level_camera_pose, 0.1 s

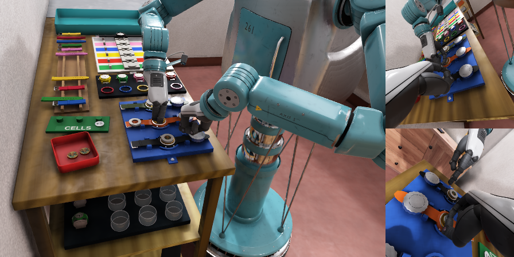R -46 476 698, 0 100 -1, 12 -1 -99, 0, tips 18 38 103, 20 51 103, 7 44 63. L 49 438 570, 1 100 -1, 66 -2 -75, 0, tips 33 -78 94, 29 -110 121, 5 -40 64. Base. Camera 1297, 6 57 82, 99 -11 0
R489619424500600499512499401000t500500500i500500500m500500500 L512610392501600499566498425000t500500500i500500500m500500500 B500500500

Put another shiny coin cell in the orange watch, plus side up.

R489620425500600500512500401000t500500501i499502502m500500499 Li500501500
